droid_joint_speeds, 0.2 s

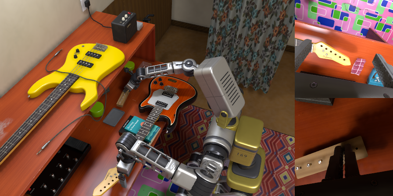R joints 95 26 -112 52 -89 46 -146, 708 -232 47, 56 3 -83, -3 -100 -6, 5. L joints 3 134 10 90 134 -100 7, 340 416 321, 0 0 -100, 0 100 0, 110. Torso joints 225. Base. Camera 28 902 1368, 29 -62 -73, -92 -39 -3

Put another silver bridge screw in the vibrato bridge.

[0.19, 0.14, -0.01, 0.28, -0.05, 0.12, 0.13, 1.00, 0.01, 0.00, 0.00, 0.00, 0.00, 0.00, 0.00, 0.00, 0.000, 0.000, 0.000, 0.00]
